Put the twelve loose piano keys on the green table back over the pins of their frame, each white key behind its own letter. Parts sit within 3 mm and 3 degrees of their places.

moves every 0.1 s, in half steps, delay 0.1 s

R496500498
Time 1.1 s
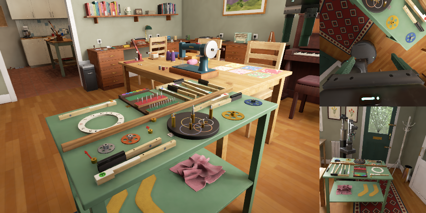C523 R604523414500600500516500599110e666447348

B502502498
R499502498 B508507491
B515512482
B522517473
B529522465
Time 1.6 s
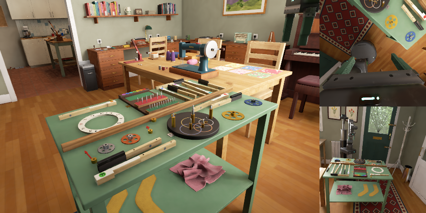C523 R604523415499600500520501598110e663447347

B534527458
B538530451
B543532445
B547533440
B550536436
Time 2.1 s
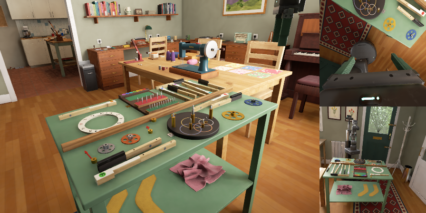C523 R593523417500600500537500593110e641447340

B553538433
B556540430
B555541431
B553540433
B552538435
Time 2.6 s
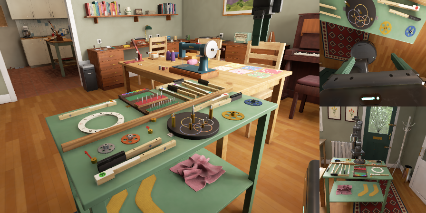C523 R581523424500600500560500580110e611447334

B551536438
B547534441
B543532446
B537529453
B531526461
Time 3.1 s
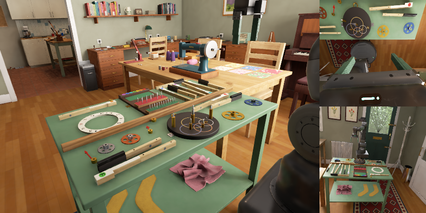C523 R574522432500600500577500564110e580447339

B526522469
B520519476
B512512483
B505504492
hold
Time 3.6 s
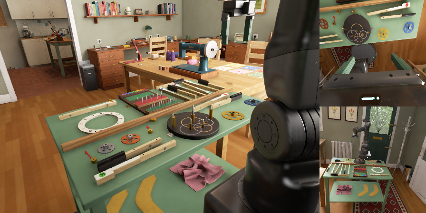C523 R568523437500600500583500556110e565447347

hold
hold
hold
hold
hold
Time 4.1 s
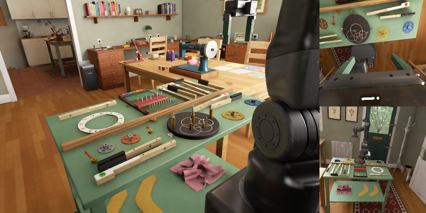C523 R569523438500600500583500556110e565447347

B503500501
B513498504
B525496509
B531495511
B525496508
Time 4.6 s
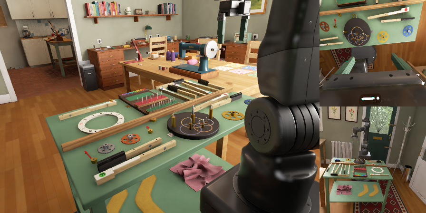C523 R564523444500600500582500558110e563447352

hold
hold
hold
hold
hold
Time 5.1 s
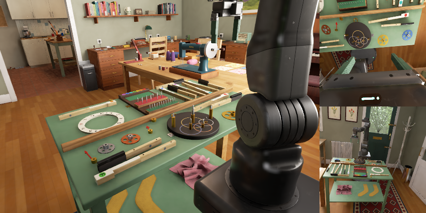C523 R562523448500600500581500558110e560447357

hold
hold
R498502497
R489502490500494500500
R476506479500484500500
R454520462500470500500
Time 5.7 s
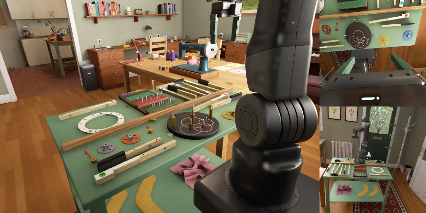C523 R560523447500600500580500560110e560447357

R432536445500458500460
R417556431500446500460
R405574424500438500460
R401582420501436502500
R400584418499434503460
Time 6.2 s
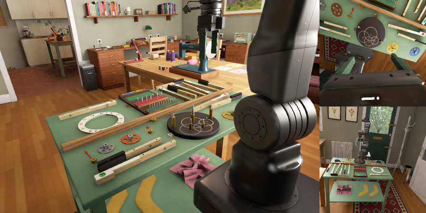C523 R541535432501600500547500588102e562447348

R400584418499434503460
R401586420501436502460
R401586420500436500478
R401586420498436501500
R404586425499438503500
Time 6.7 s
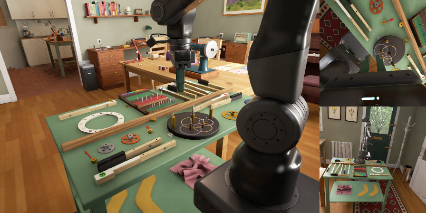C523 R514558409501600501486499599020e561447351

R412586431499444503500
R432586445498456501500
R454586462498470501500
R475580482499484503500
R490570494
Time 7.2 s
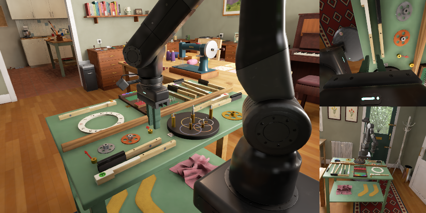C523 R494581392501600501443500582020e537449359

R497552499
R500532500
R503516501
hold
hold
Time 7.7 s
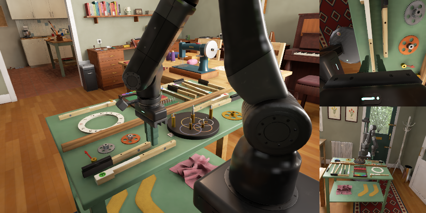C523 R492593392500600500441500581020e524454363

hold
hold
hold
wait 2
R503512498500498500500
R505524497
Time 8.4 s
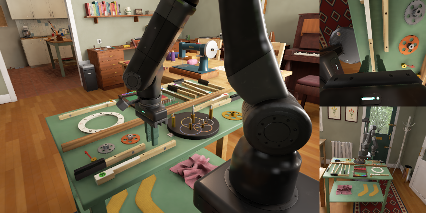C523 R492593392500600500442500581020e524454363

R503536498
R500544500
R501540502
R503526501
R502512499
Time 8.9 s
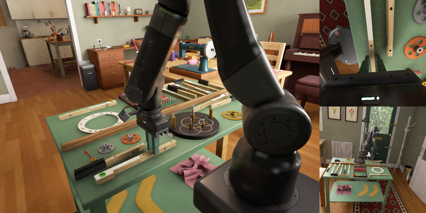C523 R493602391500600500441500581020e514458367

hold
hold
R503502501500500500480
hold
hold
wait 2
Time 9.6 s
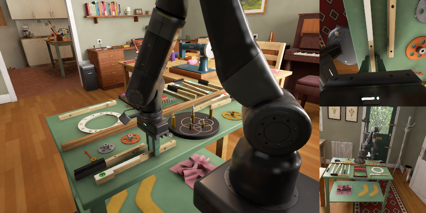C523 R493604391500600500441500581020e513459367

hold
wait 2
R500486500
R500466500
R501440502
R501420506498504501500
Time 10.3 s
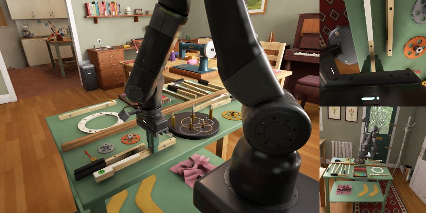C523 R493600391500600500441500581011e517457366

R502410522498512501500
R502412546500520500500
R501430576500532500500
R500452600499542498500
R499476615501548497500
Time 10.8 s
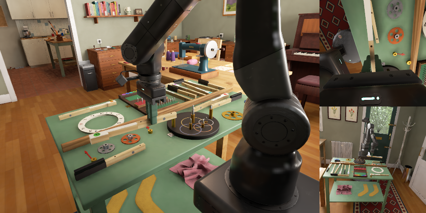C523 R493577402499600500454500589011e538449362

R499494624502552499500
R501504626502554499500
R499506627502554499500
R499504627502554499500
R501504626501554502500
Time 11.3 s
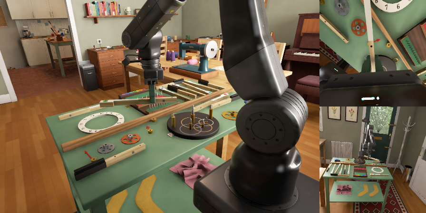C523 R492573435500600499502501600011e531454378

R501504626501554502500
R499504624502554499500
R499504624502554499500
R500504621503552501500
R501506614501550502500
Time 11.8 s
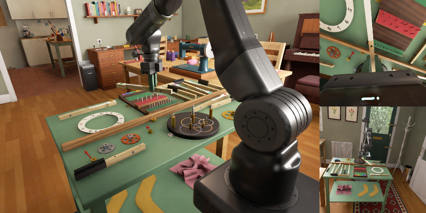C523 R492574470500600499552500585011e524465400

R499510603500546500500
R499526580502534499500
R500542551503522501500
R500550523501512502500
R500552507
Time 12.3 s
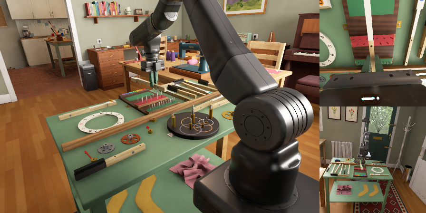C523 R492579495500600499580500560011e520480418

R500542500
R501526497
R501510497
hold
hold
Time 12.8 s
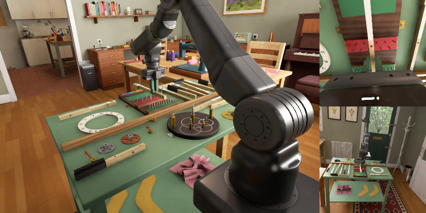C523 R492588496500600499581501559011e518484421

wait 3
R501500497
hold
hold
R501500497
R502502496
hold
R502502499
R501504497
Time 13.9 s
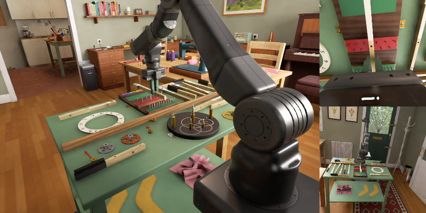C523 R492588496500600499581501559011e518484421

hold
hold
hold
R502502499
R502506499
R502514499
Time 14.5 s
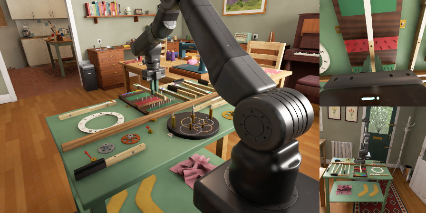C523 R492589496500600499581501559011e518484421

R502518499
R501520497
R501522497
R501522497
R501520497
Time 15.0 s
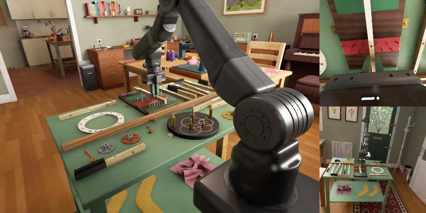C523 R492594496500600499581500559011e518486423

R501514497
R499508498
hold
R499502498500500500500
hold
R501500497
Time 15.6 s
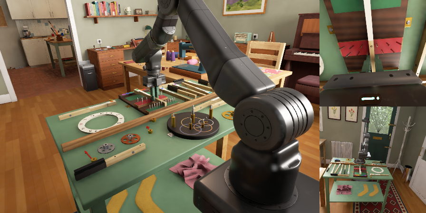C523 R492597496500600499581500559011e517487424

R501500497500500500510
R501500497500500500506
hold
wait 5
R500484500
R502468499500502500500
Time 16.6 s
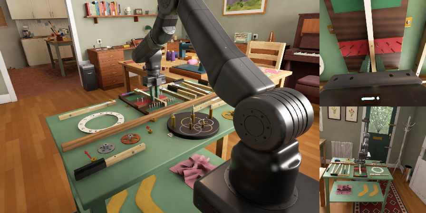C523 R492597496500600499581500559017e517487423

R505460501500506500500
R512462504500514500500
R526478512500532500500
R538494521500550500500
R550502529500566500500
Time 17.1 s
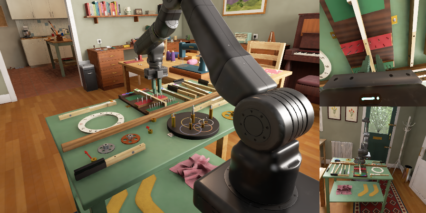C523 R496588498500600499590500543017e520484422

R559500532500578500503
R562500533500582500500
R562502533502582499500
R563502535502582499500
R563500535500584500500
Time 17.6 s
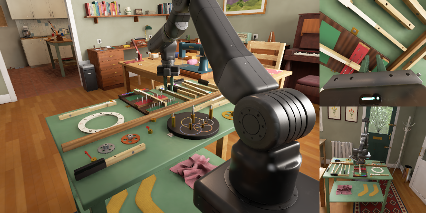C523 R512588508500600500595500469020e527486428

R562500533500584500500
R562500533500582500500
R562500533502582499500
R563500535502584499500
R562500533500584500500
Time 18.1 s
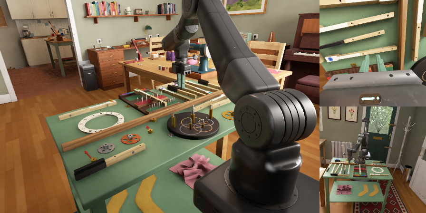C523 R530588518500600500544500410020e536490434

R562502533500584500500
R562500533500582500500
R562500533502582499500
R562500533502584499500
R560500534500582500500
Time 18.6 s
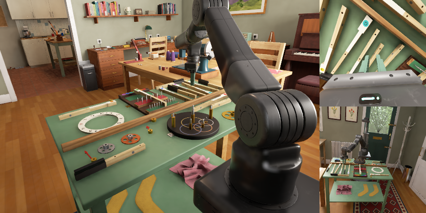C523 R547588528500600500465500406020e544497441

R559502532500578500500
R551504528500572500500
R540508520502554499500
R527512514502536499500
R513518506500520500500
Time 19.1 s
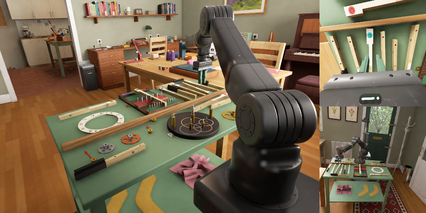C523 R561589537500600500416500446020e552506447

R504518500500508500500
R501514497
R499508498
R499506498
hold
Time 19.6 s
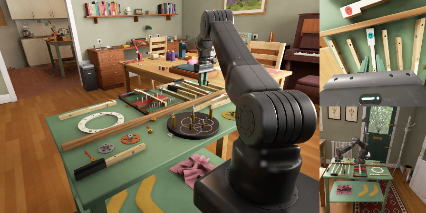C523 R562593537500600500413500451020e553509449

hold
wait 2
R500508496
R500520496
R498534497
R499542498
